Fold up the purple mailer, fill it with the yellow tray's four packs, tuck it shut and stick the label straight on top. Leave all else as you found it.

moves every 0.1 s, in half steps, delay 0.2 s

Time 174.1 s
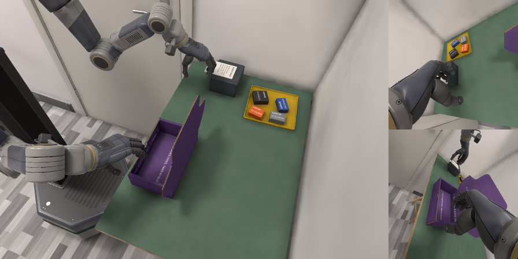C554 R456657336524597505563480575054t515512625i521581625m504581625r487582622l472584609e378659341 L510661429501600500400501495065t515493624i521414626m504414625r488414622l472411609e424656449

R382474453522544490500 L535498530500492500500
R382472453522544490500 L535498530500490500500
R390474458521542492500 L531498527500490500500
R433486474513526495500 L519498516
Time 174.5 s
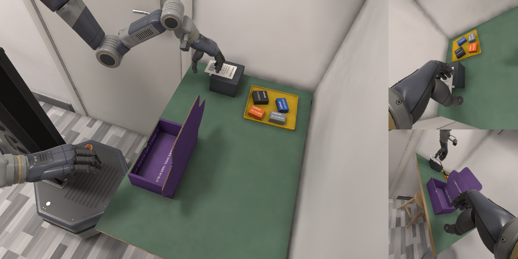C554 R431650326535593511581465546054t515512625i521581625m504581625r487582622l472584609e361664350 L518660436500600500401500489065t515493624i521414626m504414625r488414622l472411609e430653450

R475498490
R497502497
hold
hold
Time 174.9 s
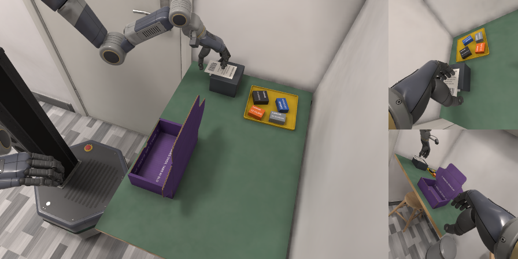C554 R416647321541590512587457525054t515512625i521581625m504581625r487582622l472584609e355664356 L523660439499600500401499484065t515493624i521414626m504414625r488414622l472411609e433651450

hold
R496498500 L496498501
R496498500 L494498502
L494498502
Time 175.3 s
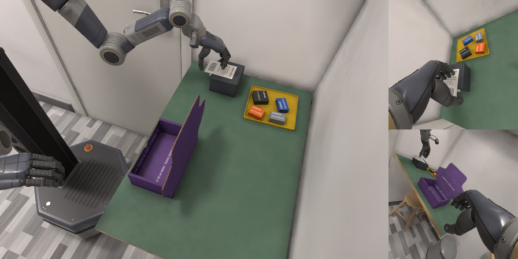C554 R416647321541591512587458526054t515512625i521581625m504581625r487582622l472584609e355664356 L523660439500600500401500484065t515493624i521414626m504414625r488414622l472411609e433651450

hold
hold
L498498501
B505500500
B515500500
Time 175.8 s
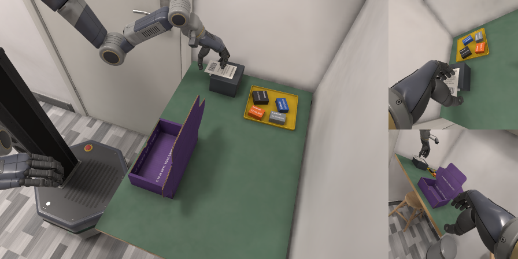C554 R416647321541591512587458526054t515512625i521581625m504581625r487582622l472584609e355664355 L522660440500600500401499484065t515493624i521414626m504414625r488414622l472411609e433651450

B526500500
B537500500
B545500500
B551499500
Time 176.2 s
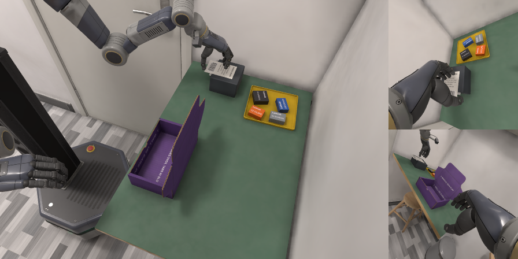C554 R420646319541590512587457526054t515512625i521581625m504581625r487582622l472584609e360664353 L527659438500600499401500484065t515493624i521414626m504414625r488414622l472411609e439651448

B553499500
B552499500
R494498502 B548500500
B542500500
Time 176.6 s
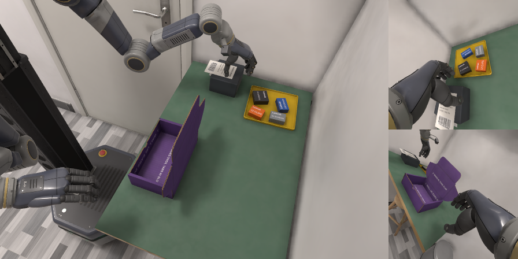C554 R442647311540591512587458526054t515512625i521581625m504581625r487582622l472584609e381664345 L548660429499600500401499484065t515493624i521414626m504414625r488414622l472411609e459651440

B534500500
B524500500
B512500499
hold
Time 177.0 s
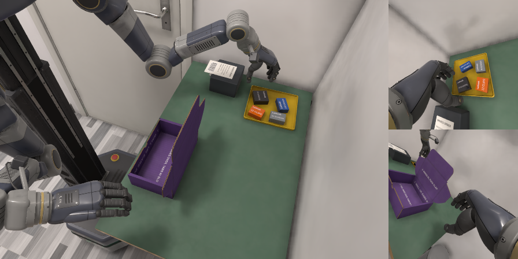C554 R460647304540591512587458526054t515512625i521581625m504581625r487582622l472584609e398664339 L566660423499600500401499484065t515493624i521414626m504414625r488414622l472411609e476651433

hold
hold
hold
hold
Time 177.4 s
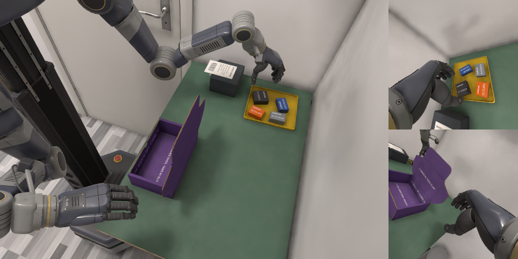C554 R461646303541591512587458525054t515512625i521581625m504581625r487582622l472584609e401664338 L568660422500600500401500485065t515493624i521414626m504414625r488414622l472411609e479652432

hold
hold
hold
hold
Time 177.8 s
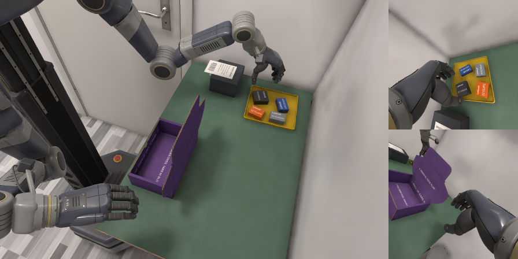C554 R462647303540591512587458525054t515512625i521581625m504581625r487582622l472584609e401664338 L569660421499600500401499484065t515493624i521414626m504414625r488414622l472411609e479651432

L504502500t500499500m500501500
L540518493500506500500t500498500r500504500l500504500
L579536487500512500500t500493500i500503500m500502500
L596544487499514498500t500499500i499500500m500501500l500503500
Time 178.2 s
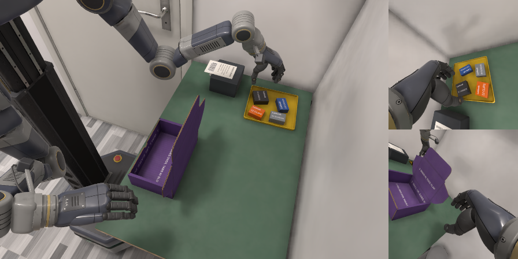C554 R462647303541591512587458525054t515512625i521581625m504581625r487582622l472584609e401664338 L569660421500600500401500484064t515493624i521414626m504414625r488414622l472411609e479651432

L590546490499514498500t500495500i500503500m500502500
L561554492501510497500t500499500m500502500
L532562494501506497500t500497500i500502500m500501500
L512566498t500501500i500501500m500501500
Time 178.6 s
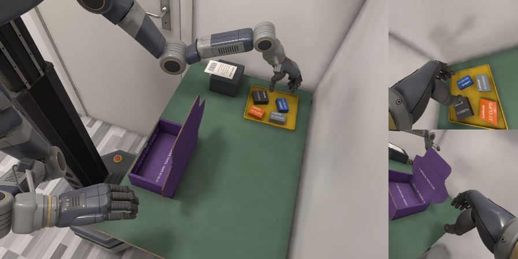C554 R462647303541591512587458525054t515512625i521581625m504581625r487582622l472584609e401664338 L588670419499600500400499494059t515489624i521415626m504416626r488417622l473415609e489643432

L502562499
L498548501
L496530501
L498512501
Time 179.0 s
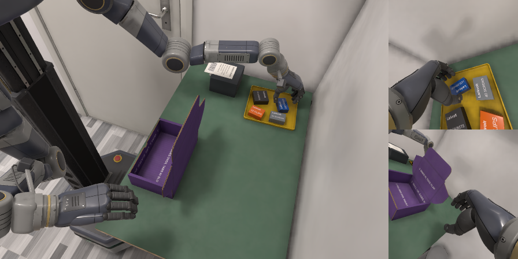C554 R462647303541591512587458525054t515512625i521581625m504581625r487582622l472584609e401664338 L592684418499600500400499497056t515488624i521417626m504417626r488417622l473415609e490642431

hold
hold
hold
hold
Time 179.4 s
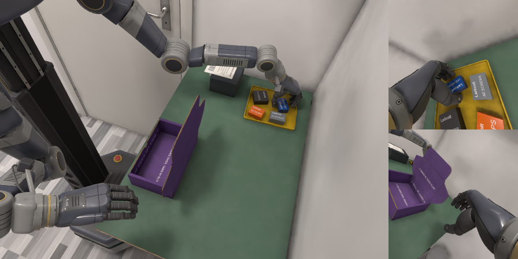C554 R462647303541591512587458525054t515512625i521581625m504581625r487582622l472584609e401664338 L592688418500600500400500497056t515488624i521417626m504417626r488417622l473415609e489643431

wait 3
Lt500492500i500508500m500509500r500508500l500507500
Lt500488500i500512500m500512500r500512500l500511500
Lt500489500i500512500m500512500r500512500l500510500
Lt500490500i500512500m500512500r500512499l500510500
Lt500494500i500506500m500506500r500506500l500506500
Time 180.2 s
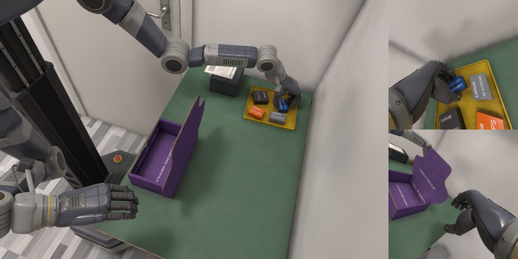C554 R462647303541591512587458525054t515512625i521581625m504581625r487582622l472584609e401664338 L592688418500600500400500497038t515480625i521427626m504427626r488427622l473424610e489643431

Lt500497499i500501499m500500499r500501500l500506500
Lt500492498i500502499r500501500
Lt500487496i500504498m500501498r500502499
Lt500488497i500505499
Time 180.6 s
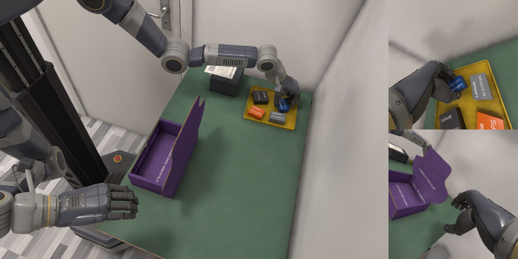C554 R462647303541591512587458525054t515512625i521581625m504581625r487582622l472584609e401664338 L592688418500600500400500497033t516479625i521431626m504431626r488432622l473433610e489643431

Lt500488497i500508498m500505499l500502500
Lr500502499
Lt499488498
Lt499488498m500503499
L498484501
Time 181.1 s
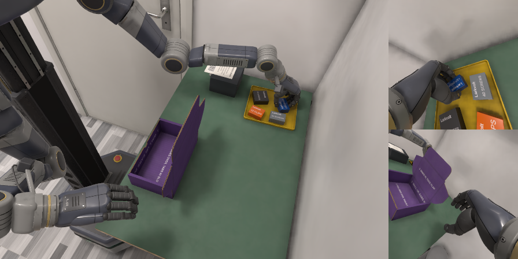C554 R462647303541591512587458525054t515512625i521581625m504581625r487582622l472584609e401664338 L592688418500600500400500497031t516477624i521431625m504431625r487432622l473435610e489643431

L498462501
L498432501
L496404500
L471400496500502500500
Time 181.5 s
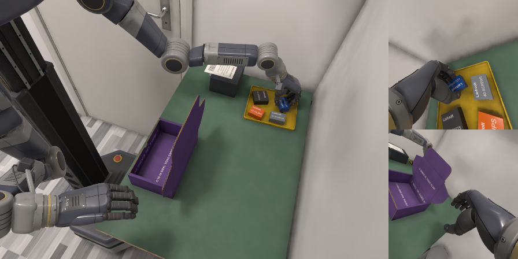C554 R462647303541591512587458525054t515512625i521581625m504581625r487582622l472584609e401664338 L592684418500600500400500497031t515478624i521431625m504431625r487432622l473436610e490643431

L426422491500504500500
L388452487500506500500
L365480482500508500500
L354498480499510503500
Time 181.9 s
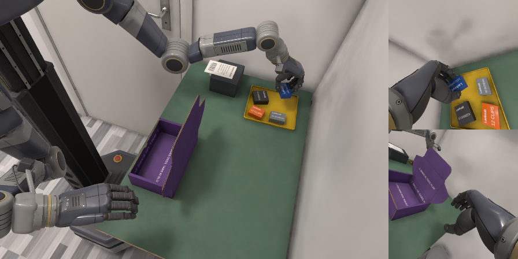C554 R462647303541591512587458525054t515512625i521581625m504581625r487582622l472584609e401664338 L585665417501600500400501498031t515478624i521431625m504431625r487432622l473436610e488644431

L350504482499510503500
L352504481501508502500
L352504481501508502500
L352502481501510502500
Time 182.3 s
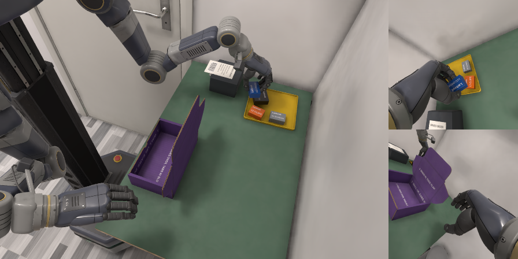C554 R462647303541591512587458525054t515512625i521581625m504581625r487582622l472584609e401664338 L555663414501600500400501504031t515478624i521431625m504431625r487432622l473436610e468658432

L352502481499510503500
L352504481500510504500
L352504481501508504500
L362504462501510502500
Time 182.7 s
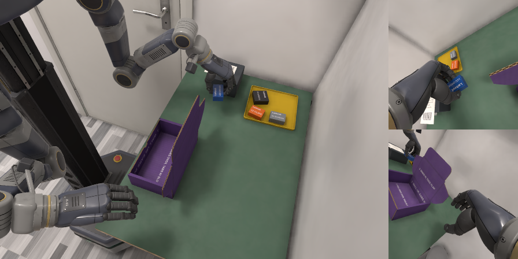C554 R462647303541591512587458525054t515512625i521581625m504581625r487582622l472584609e401664338 L523663409502600500401502511031t515478624i521431625m504431625r487432622l473436610e443664434

L381502434501512502500
L411504405499512503500
L443506383499512503500
L464504370501512502500
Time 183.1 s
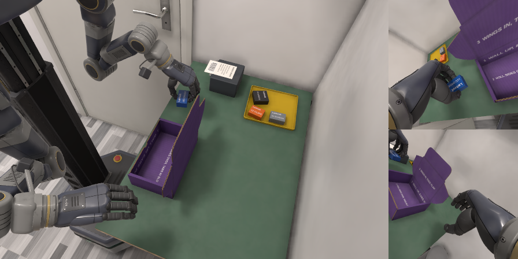C554 R462647303541591512587458525054t515512625i521581625m504581625r487582622l472584609e401664338 L494663401501600500402501518031t515478624i521431625m504431625r487432622l473436610e419661441

L471502368500512500500
L474504369498514501500
L472506369498514501500
L474522392498510501500e572484443
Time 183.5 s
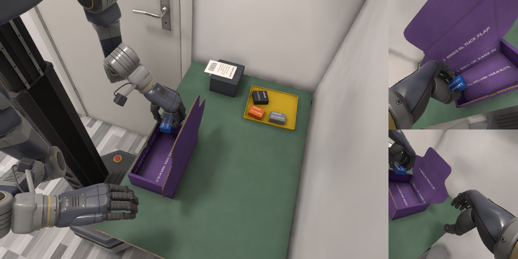C554 R462647303541591512587458525054t515512625i521581625m504581625r487582622l472584609e401664338 L484664373501600500404500526031t515478624i521431625m504431625r487432622l473436610e439664436

L484554429499506503500
L492578467
L495586491498502501500
L498576501
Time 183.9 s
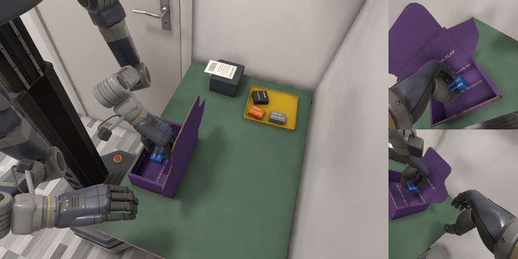C554 R462647302541591512587458525054t515512625i521581625m504581625r487582622l472584609e401664338 L480670350500600501406500533031t515478624i521431625m504431625r487432622l473436610e454662425

L499556503
L499532503
hold
hold
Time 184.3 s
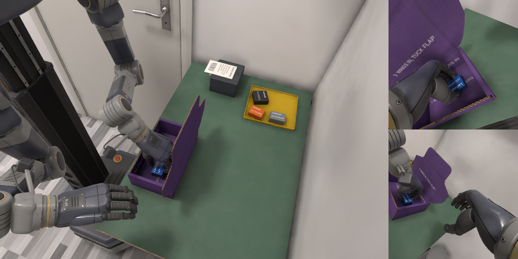C554 R462647303541591512587458525054t515512625i521581625m504581625r487582622l472584609e401664338 L479686349500600500406500534031t515478624i521431625m504431625r487432622l473436610e447663431

hold
hold
hold
L501500504
hold
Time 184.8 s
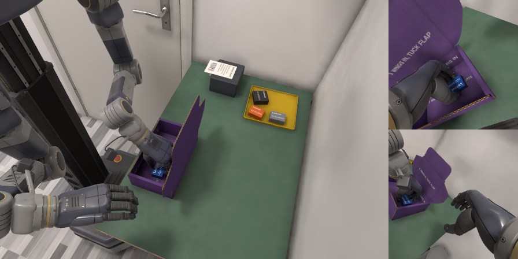C554 R462647303541591512587458525054t515512625i521581625m504581625r487582622l472584609e401664338 L479688349500600500406500534031t515478624i521431625m504431625r487432622l473436610e446663432

hold
L498498501t498488498i499507499r501501500
hold
Lt499490498i500505499m500502500r500501500
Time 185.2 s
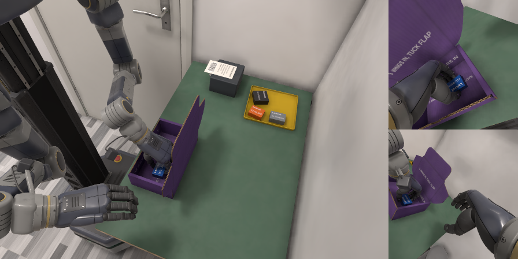C554 R462647303541591512587458525054t515512625i521581625m504581625r487582622l472584609e401664338 L480688349500600500406500534031t515478624i521431625m504431625r487432622l473436610e446664432

Lt501497499i500501499m500501500r500501500
Lt501501500i501499500m500499500r499500500l500499500
Lt501502500i500498500m500498500r500498500l500497500
Lt500503500i500497500m500497500r500497500l500496500
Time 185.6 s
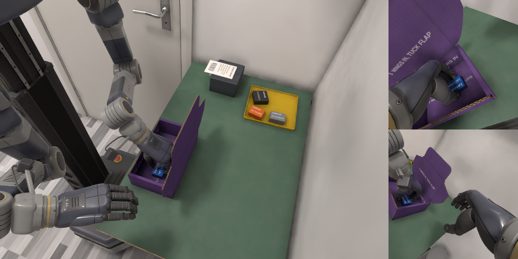C554 R462647303541591512587458525054t515512625i521581625m504581625r487582622l472584609e401664338 L479688349500600500406500534033t515479624i521431625m504431626r488431622l473436610e446664432

Lt500504500i500496500m500496500r500495500l500495500
Lt500506500i500492500m500492500r500490500l500487500
Ll500487500
hold
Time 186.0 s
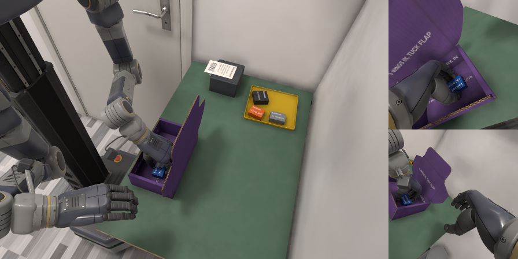C554 R462647303541591512587458525054t515512625i521581625m504581625r487582622l472584609e401664338 L479688349500600500406500534041t515483625i521427625m504427626r487427622l473430610e446664432

hold
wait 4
L499494503
L496466506
L495434510
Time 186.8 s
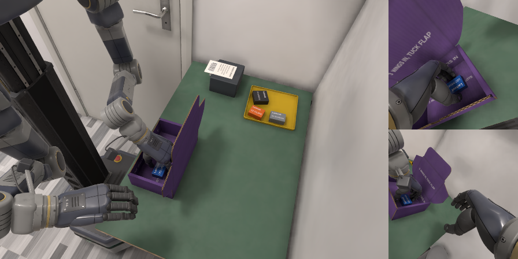C554 R462647303541591512587458525054t515512625i521581625m504581625r487582622l472584609e401664338 L479688349500600500406500534050t515486624i521421625m504421626r488420622l473419610e446664432

L493410520
L494402534
L507424576500494500500
L522456620500488500500
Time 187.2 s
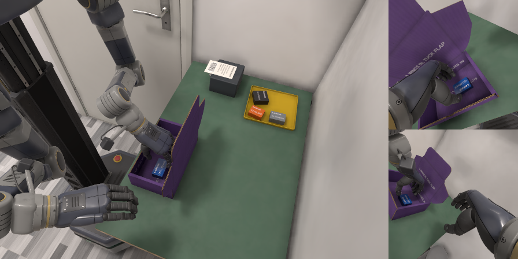C554 R462647303541591512587458525054t515512625i521581625m504581625r487582622l472584609e401664338 L479675351500600500406500534050t515486624i521421625m504421626r488420622l473419610e449663429

L531482644500486500500
L536494653502486499500
L544498650502486499500
L556500637502488499500
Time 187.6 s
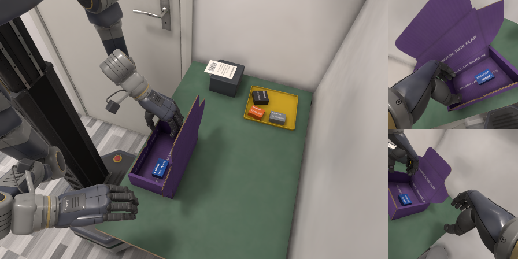C554 R462647303541591512587458525054t515512625i521581625m504581625r487582622l472584609e401664338 L483664373500600499404500528050t515486624i521421625m504421626r488420622l473419610e437664437

L587502602
L618502564
L638502531502502499500t500499500
L643504510502504499500
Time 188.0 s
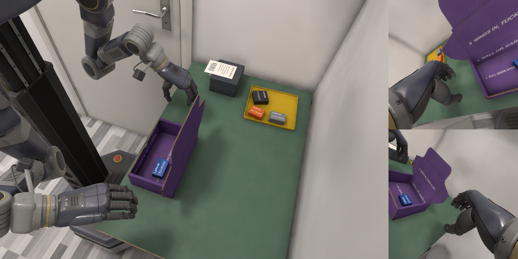C554 R462647303541591512587457525054t515512625i521581625m504581625r487582622l472584609e401664338 L496664402500600499402500520050t515486624i521421625m504421626r488420622l473419610e420662439

L643504499500506500500
L640502498499506498500
L640500498501506497500
L640502498501504497500
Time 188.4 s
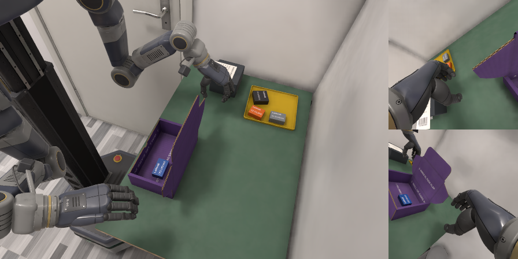C554 R462647303541591512587458525054t515512625i521581625m504581625r487582622l472584609e401664338 L528665406499600500403499523050t515485624i521421625m504421626r488420622l473419610e448663433

L642504498499504498500
L642504498499506498500
L638504497501506497500
L627504497501506497500
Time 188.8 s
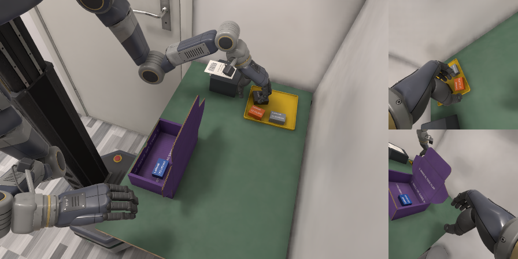C554 R462647303541591512587458525054t515512625i521581625m504581625r487582622l472584609e401664338 L559665406499600500404499527049t515485624i521421625m504421626r488420622l473419610e472655432

L580502496
L526500496
hold
hold
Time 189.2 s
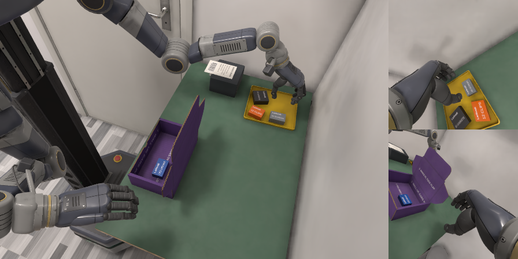C554 R462647303541591512587458525054t515512625i521581625m504581625r487582622l472584609e401664338 L585666406499600500405499531049t515485624i521421625m504421626r488420622l473419610e491642431

L497500499499500498500
hold
L490504519500492500500t500507500i500493500m500493500r500493500l500493500e490510512
L468512557500478500500t500512500i500488500m500488500r500488500l500489498
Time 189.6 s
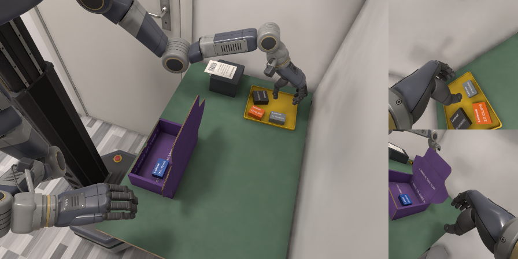C554 R462647303541591512587458525054t515512625i521581625m504581625r487582622l472584609e401664338 L585666405500600500405500531049t515485624i521421625m504421626r488420622l473419610e490642430

L451516587500466500500t500511500
L448518594500462500500l500496499
L456528581500468500500
L470548552500478500500
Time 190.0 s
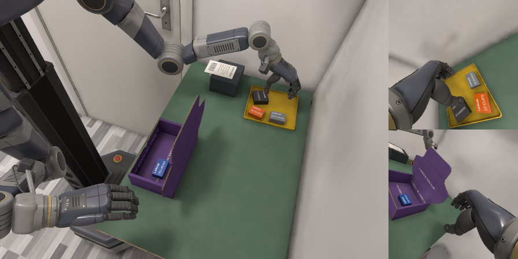C554 R462647303541591512587458525054t515512625i521581625m504581625r487582622l472584609e401664338 L580668416500600500401500517070t515495625i521410625m504411626r487409622l473411609e484648434

L486562526501488502500
L495566508
L496556501
L497538499
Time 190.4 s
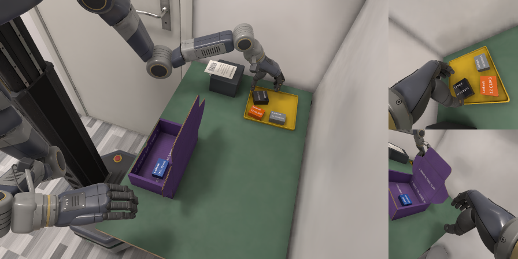C554 R462647303541591512587458525054t515512625i521581625m504581625r487582622l472584609e401664338 L573678428500600499400500499074t515498625i521409625m504409626r487408622l473407608e475654436

L498520501
L498508501
hold
hold
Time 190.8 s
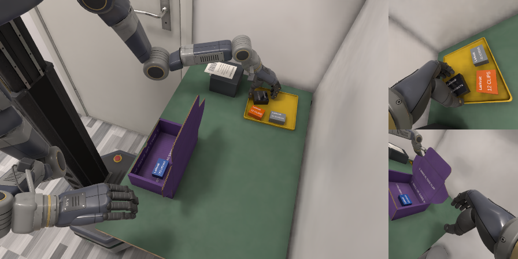C554 R462647303541591512587458525054t515512625i521581625m504581625r487582622l472584609e401664338 L573687429500600500400500499074t515498625i521409625m504409626r487408622l473407608e472656436

hold
hold
L497498499
hold
hold
L499498498
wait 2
Lt500493500i500508500m500507500r500506500l500511502
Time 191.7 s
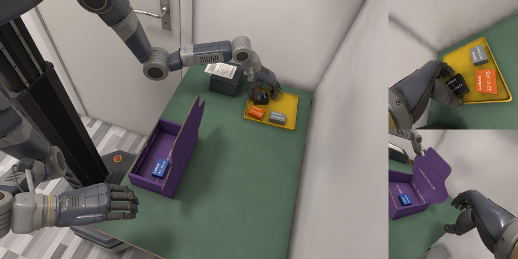C554 R462647303541591512587458525054t515512625i521581625m504581625r487582622l472584609e401664338 L573688428500600500400500499074t515498625i521409625m504409626r487408622l473407608e472656436

Lt500489500i500512500m500512500r500511500l500516502
Lt500489500i500512500m500512500r500511500l500514501
Lt500490500i500511500m500512500r500512500l500503500
Lt500501500i500501500m500501500r500506500l500502499
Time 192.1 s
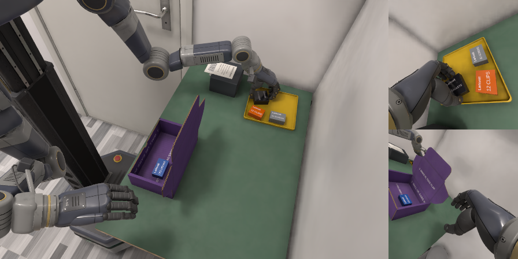C554 R462647303541591512587458525054t515512625i521581625m504581625r487582622l472584609e401664338 L573688428500600500400500499057t515490625i521419625m504418626r488416622l473420610e472656436

Lt500496499i500500499r500505499
Lt500490499i500502499m500500499r500501499
Lt500487499i500504500m500502499
Li500505500
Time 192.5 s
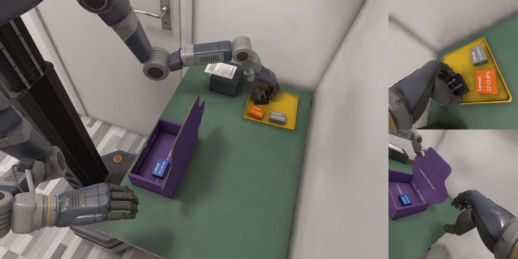C554 R462647303541591512587458525054t515512625i521581625m504581625r487582622l472584609e401664338 L573688428500600500400500499054t515490624i521421625m504421626r487423622l473424609e472656436

Lt500488499i500508499m500505499r500501500l500502500
Li500508499
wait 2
L498476501
L496448501
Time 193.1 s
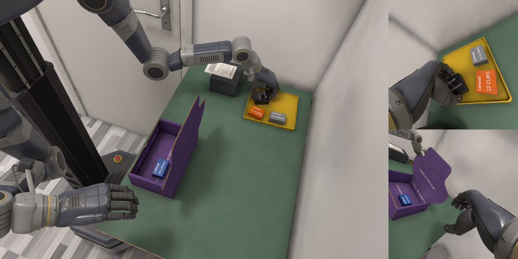C554 R462647303541591512587458525054t515512625i521581625m504581625r487582622l472584609e401664338 L573688428500600500400500499051t515488624i521422625m504422625r487422622l473426609e472656436

L496418501
L489402498
L455410487500504500500
L414432477500506500500
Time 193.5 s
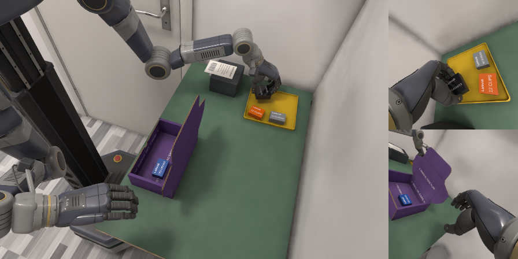C554 R462647303541591512587458525054t515512625i521581625m504581625r487582622l472584609e401664338 L573678429500600500400500499051t515488624i521422625m504422625r487422622l473426609e475654436

L383464467500508500500t499488499
L364490464501508502500
L357502462501508502500
L359504459501510502500
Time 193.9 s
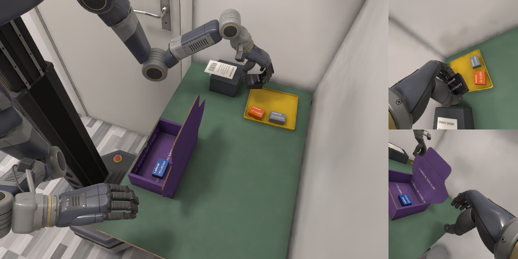C554 R462647303541591512587458525054t515512625i521581625m504581625r487582622l472584609e401664338 L557663424501600500400501503051t515488624i521422625m504422625r487422622l473426609e469657435

L359504461499510503500
L359502461499510503500
L359502459501510502500
L362504456501510502500
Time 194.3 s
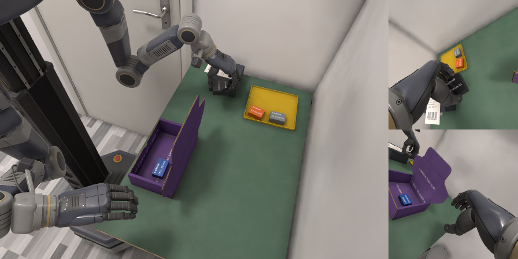C554 R462647303541591512587458525054t515512625i521581625m504581625r487582622l472584609e401664338 L526663415501600500400501509051t515488624i521422625m504422625r487422622l473426609e445664434

L378504437499512503500
L399504414499514503500
L433504391500516500500
L462506376500518500500
